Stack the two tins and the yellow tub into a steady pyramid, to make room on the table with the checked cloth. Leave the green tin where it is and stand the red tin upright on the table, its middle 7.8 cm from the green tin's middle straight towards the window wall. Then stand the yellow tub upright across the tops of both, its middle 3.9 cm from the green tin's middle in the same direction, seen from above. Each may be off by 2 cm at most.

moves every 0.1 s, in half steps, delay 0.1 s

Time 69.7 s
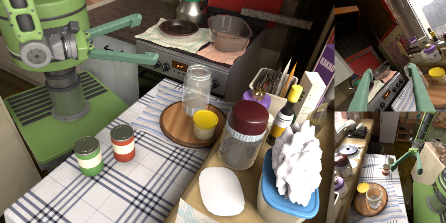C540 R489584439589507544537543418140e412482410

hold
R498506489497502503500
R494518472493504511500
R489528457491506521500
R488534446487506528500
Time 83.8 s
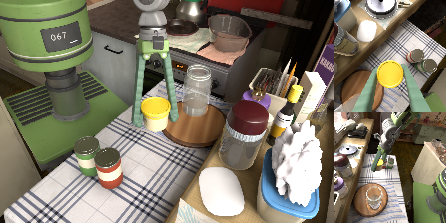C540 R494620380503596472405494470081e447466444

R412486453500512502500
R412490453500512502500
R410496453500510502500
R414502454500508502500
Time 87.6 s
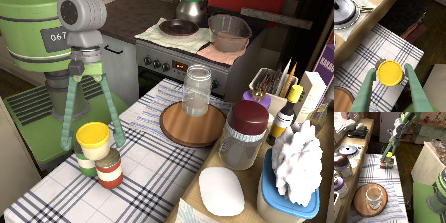C540 R456623362499596472402494483113e427461432

R495410523
R497418522
R498438516
R497458512
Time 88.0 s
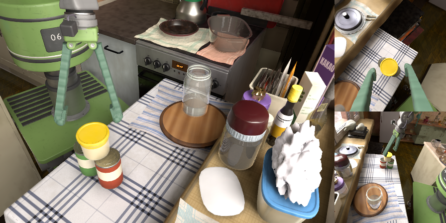C540 R455606366499596471402494483113e423451440

R499476506
hold
hold
hold
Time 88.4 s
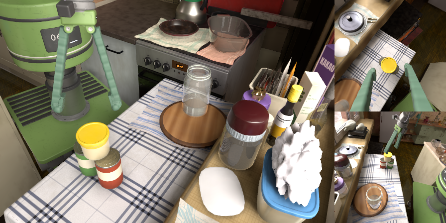C540 R455599367499596472402494483113e420447443

hold
hold
hold
hold
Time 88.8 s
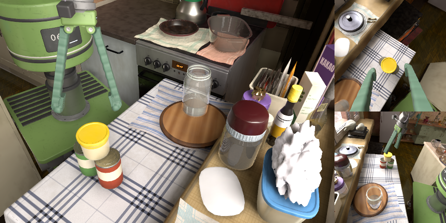C540 R455600367499596472402494483113e421447443

hold
hold
hold
hold
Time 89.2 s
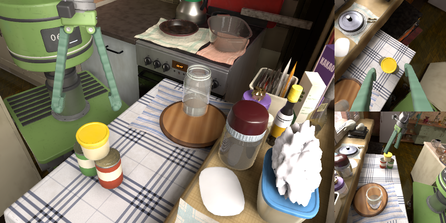C540 R455600367499596472402494483113e421447443

done
